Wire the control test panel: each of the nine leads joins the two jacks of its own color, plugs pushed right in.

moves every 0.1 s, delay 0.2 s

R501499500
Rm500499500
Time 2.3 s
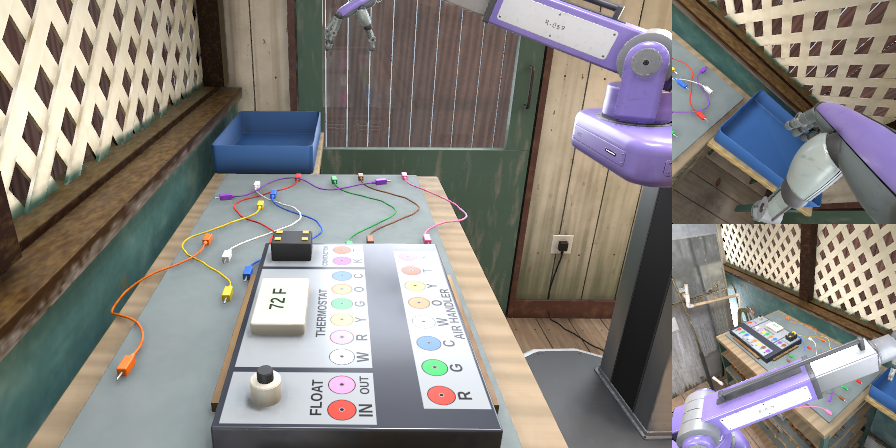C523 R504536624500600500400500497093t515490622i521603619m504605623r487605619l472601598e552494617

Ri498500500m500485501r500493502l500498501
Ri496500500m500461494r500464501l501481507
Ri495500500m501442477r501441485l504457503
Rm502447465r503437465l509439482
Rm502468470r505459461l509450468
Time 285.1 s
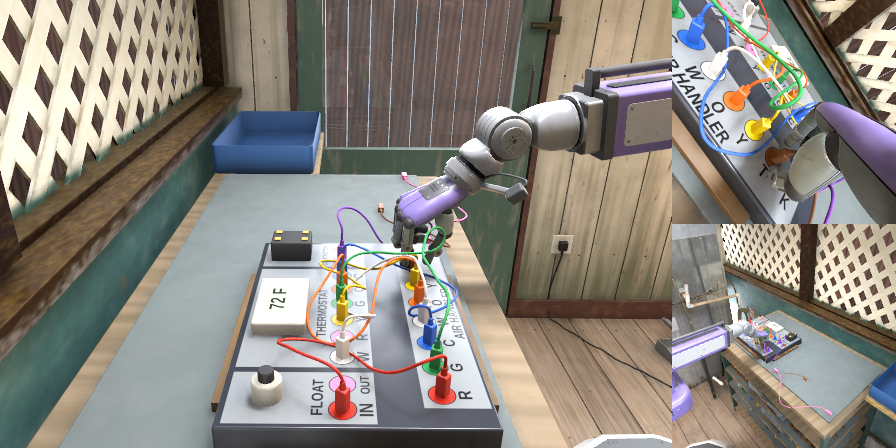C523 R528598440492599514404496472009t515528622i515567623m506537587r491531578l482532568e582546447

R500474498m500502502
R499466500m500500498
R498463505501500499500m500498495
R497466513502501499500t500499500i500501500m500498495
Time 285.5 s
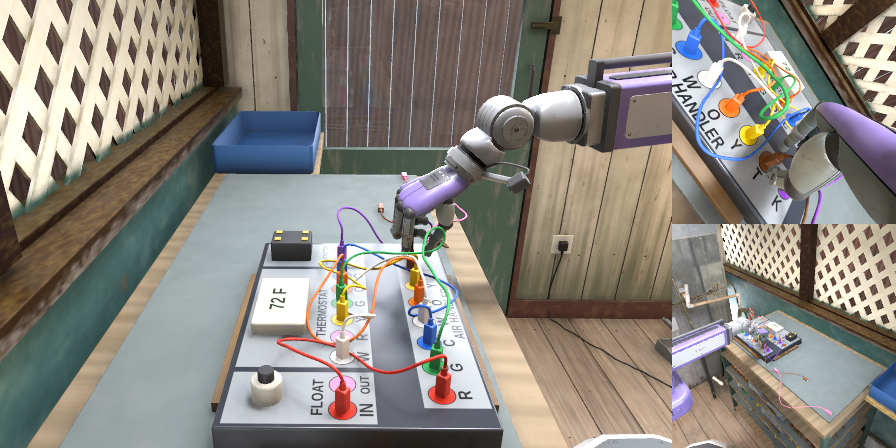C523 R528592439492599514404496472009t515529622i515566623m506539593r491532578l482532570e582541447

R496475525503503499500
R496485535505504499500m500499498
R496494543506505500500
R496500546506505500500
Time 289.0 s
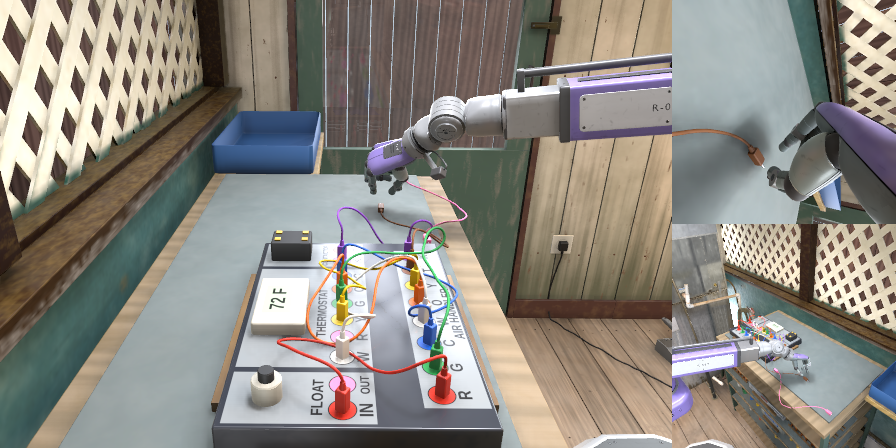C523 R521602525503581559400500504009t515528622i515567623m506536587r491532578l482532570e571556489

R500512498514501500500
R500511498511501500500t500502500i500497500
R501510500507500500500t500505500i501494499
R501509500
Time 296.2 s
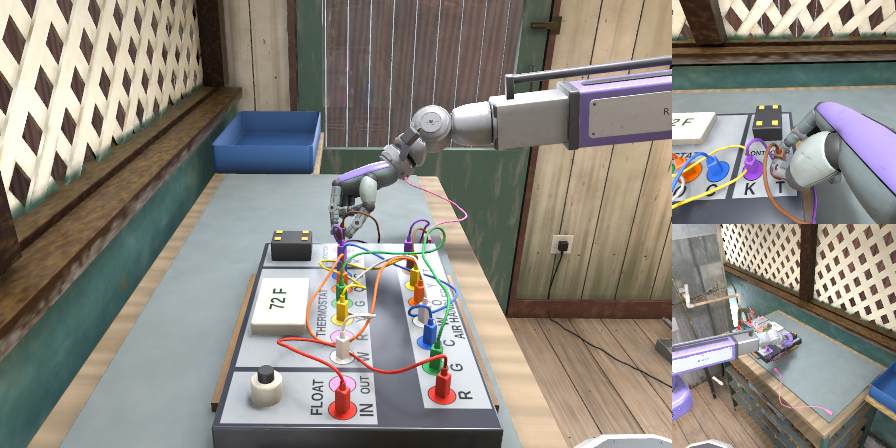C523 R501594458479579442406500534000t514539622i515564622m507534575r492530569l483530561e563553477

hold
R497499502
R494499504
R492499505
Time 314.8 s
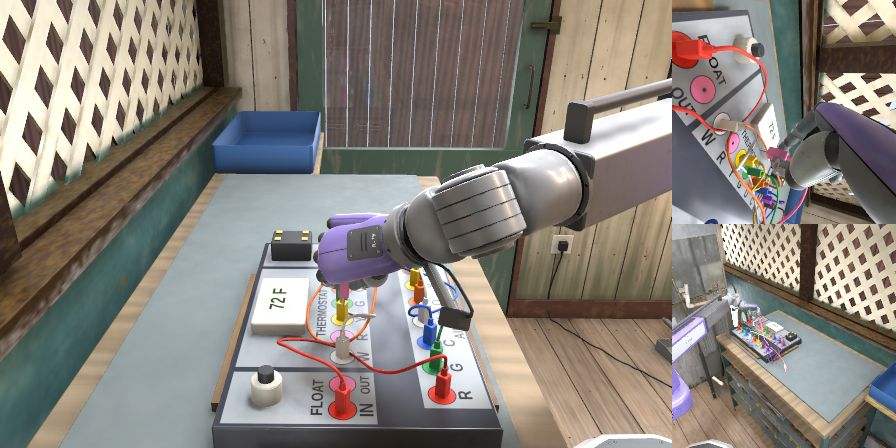C523 R500584393500569573400500500000t516541622i515565623m507533575r492529568l483531561e549545374

R501510501
R501505501
hold
hold
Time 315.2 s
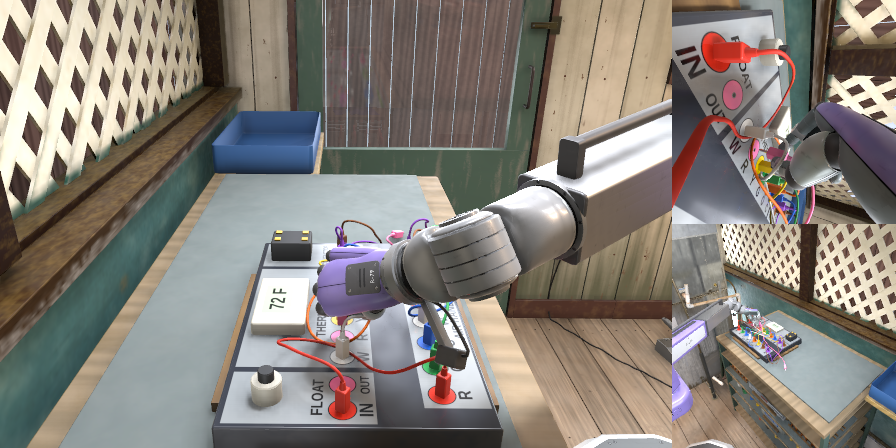C523 R500592392500568573400500500000t516541622i515565623m507533575r492529568l483531561e549552373

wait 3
R501498502
hold
hold
R500499501501500500500
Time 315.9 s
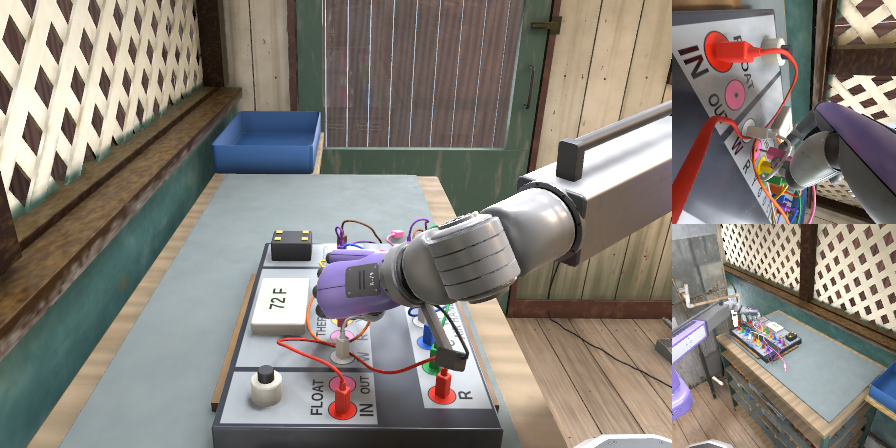C523 R500593393500568573400500500000t516541622i515565623m507533575r492529568l483531561e549553373

R500501500504500500500
R500503500507500500500
R500504501506500500500
R501504502501500500500
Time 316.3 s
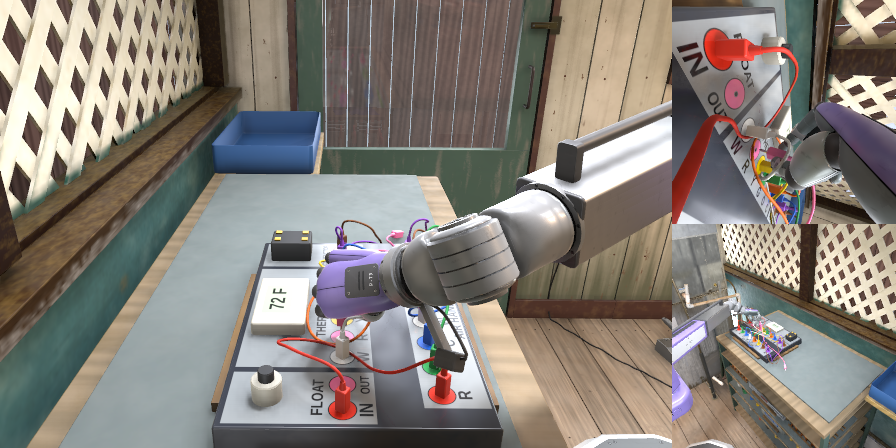C523 R500593393500566575400500500000t516541622i515565623m507533575r492529568l483531561e549554372

R501501502492500500500
R501499503484500500500
R501498504481500500500
R501498504480500500500
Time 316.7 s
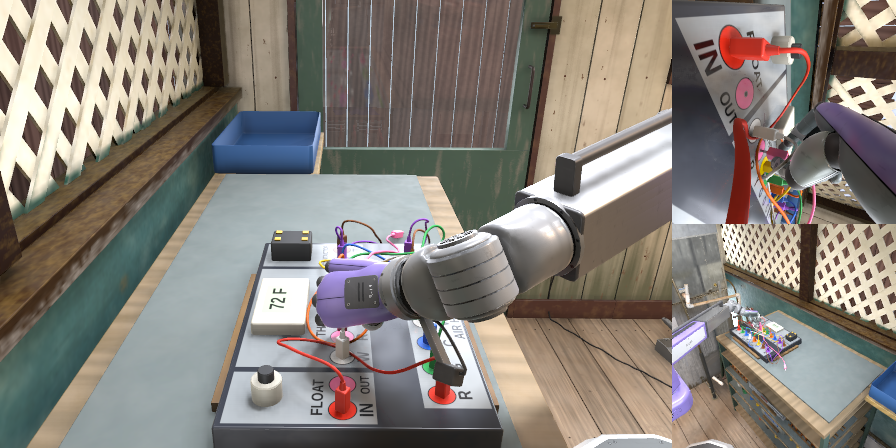C523 R500595393500566575400500500000t516541622i515565623m507533575r492529568l483531561e548555372

R501498504480500500500
R501498504480500500500
R501498504480500500500
R501499504479500500500
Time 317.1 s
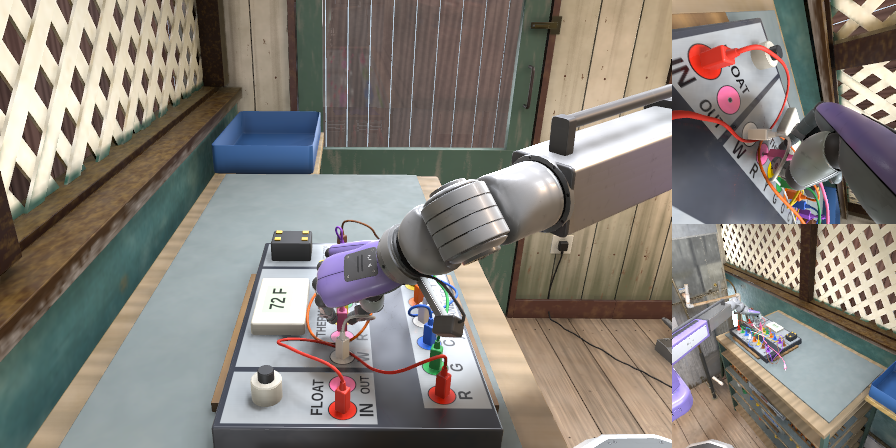C523 R500595393500584554400501500000t515541622i515565623m507533575r492529568l483531561e549548383

R501499505480500500500
R501499505481500501500
R501499503488500501500t501507498i501493499
Rt501505498i501495499
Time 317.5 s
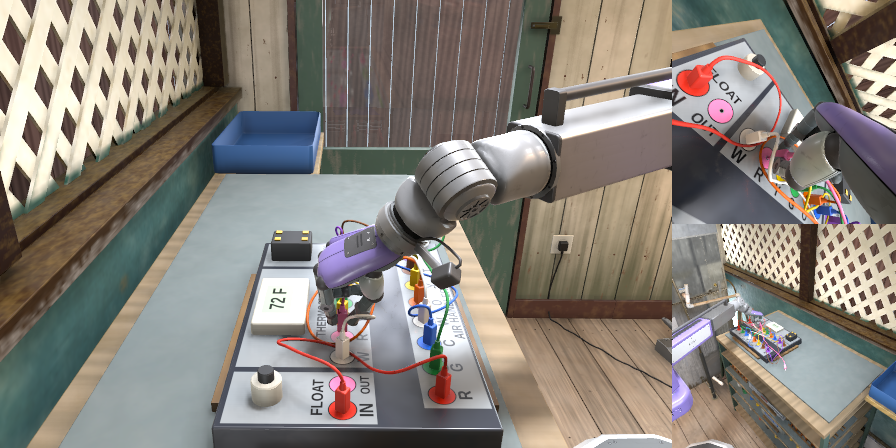C523 R500595394501596527400501500000t515541621i515565623m507533575r492529568l483531561e550544396

Rt500505498r500500499
hold
R501500502500499500500t501507498i501493499m500500501l501500502
R501501502500495501500t502514495i502486497l501500501
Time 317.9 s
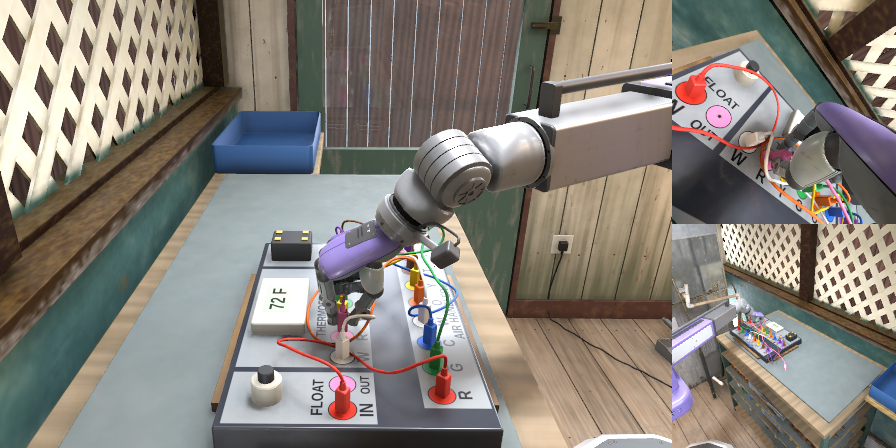C523 R500595394500599516400500500000t515541622i515565623m507533575r492529568l483531561e551543400

R502502502500491502500t503521490i503479494m500499499r500500497l501500500
R503505501500489503500t504527486i505472491m500499497l501500498
R503507502499488502500t505531482i506468487m500499496r500500496
R502508502499487502500t505534479i507464484r500500496l501500498
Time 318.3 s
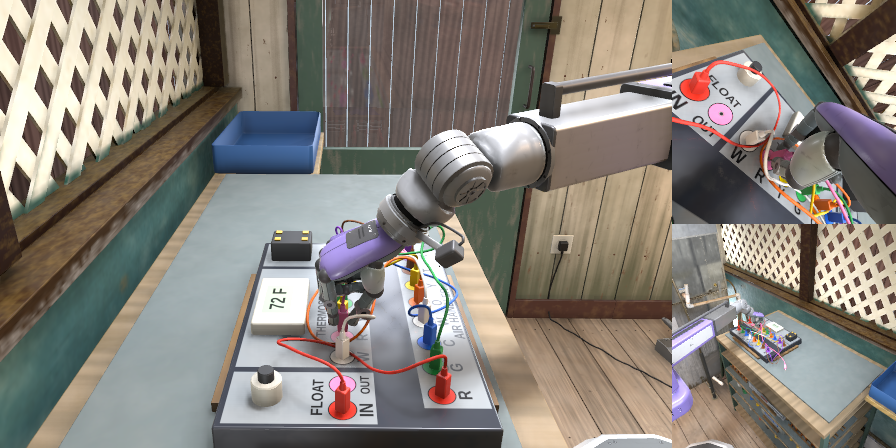C523 R500595394497599516400498493000t515541622i515564622m507533575r492529568l483530561e552544402

R502508502500488501500t506538475i508460481m500500497l501501498
R502509502500488500500t508540472i509457478
R501509503500488500500t508540472m500500498r499500498
R500509503499488499500i509456477
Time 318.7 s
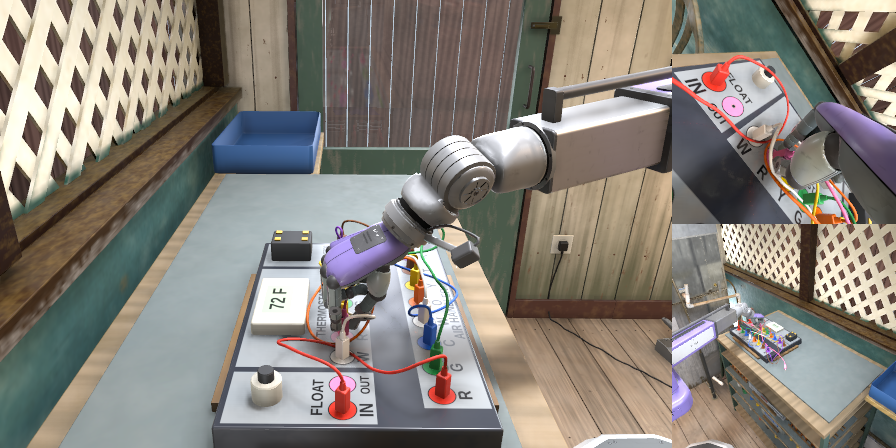C523 R501597394491598515403495475000t514542621i516564622m507533572r492529565l483531558e554546407

R501507503500488499500
R501507503500492499500
hold
hold
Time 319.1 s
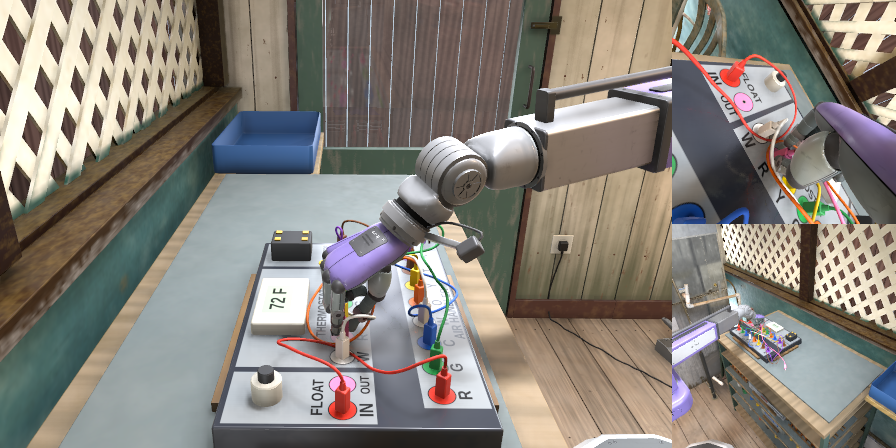C523 R501598394488598513409495459000t514544621i515565623m507533571r492529564l483531557e554547412

hold
R500504501t506532480i507461483m500499498
R499502501t505527485i506467488
R499500501t504523488i505471491
R499498501t504521489i504475492
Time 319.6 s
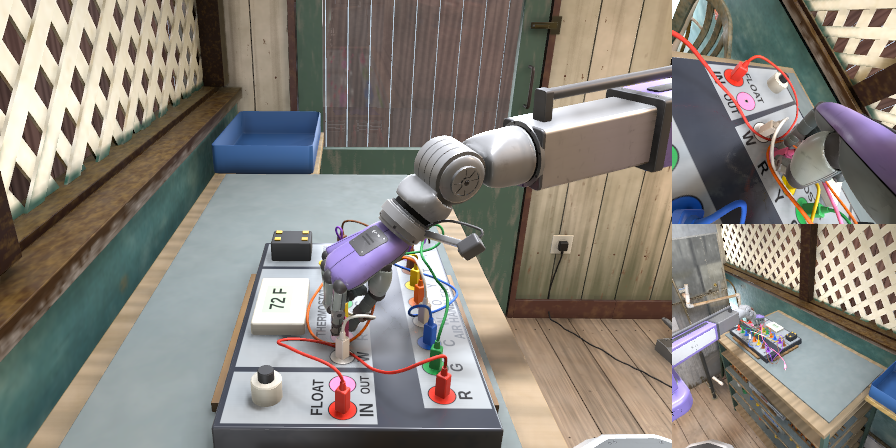C523 R501598394488599512410495457000t514544620i515565623m507533571r492529564l483531557e553547413

Rt504520490i504478493
Rt503520491i503480494
Rt502516494i502484496
Rt501513495i501486497
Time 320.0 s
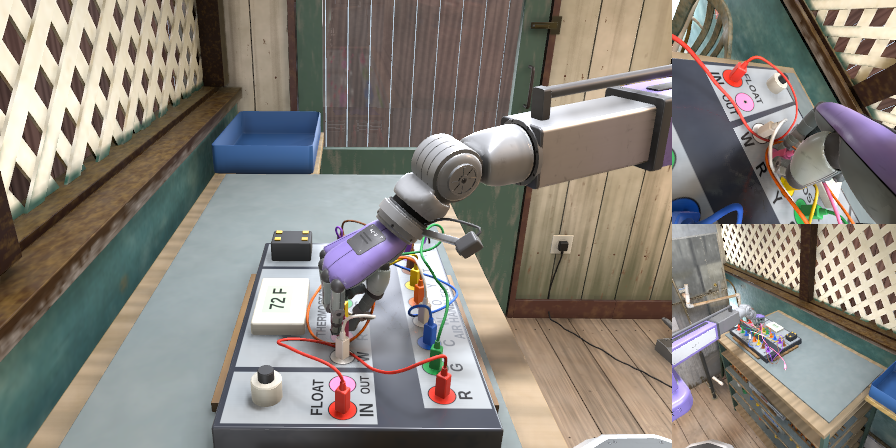C523 R500598394489599513410496456000t515542621i516564623m507533570r492529564l483531557e553547413

Rt501511496i501489498
Rt501505497i501492498m500500503r500500502l500500502
R500500502t500495499i500498499m500501506r500500503l500500508
Rt500489500i500501500m500503514r500501508l500500510
Rt500488500m500502510l500501510
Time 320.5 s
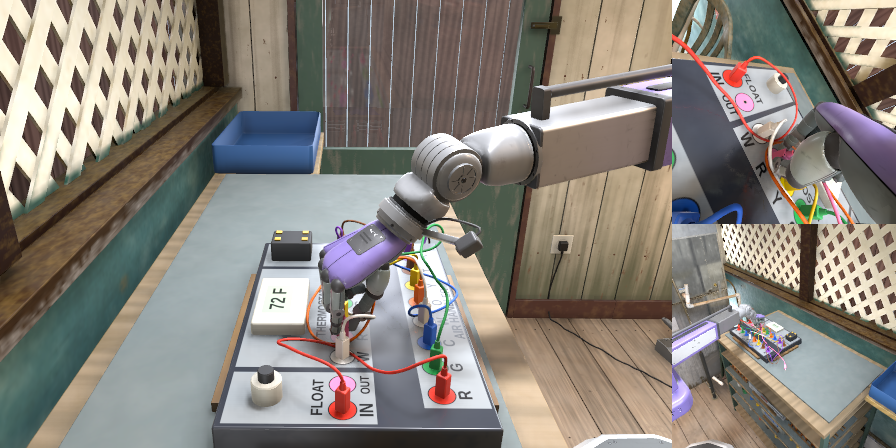C523 R500598394489599513410496456000t515541622i515564623m507533570r492529564l483531557e553547413

Ri500501501m500502508
Rt500496500m499502507r499501503l500502505
Rm499503507r499501503l500501502
R501499501m499504510r499501503l501501502
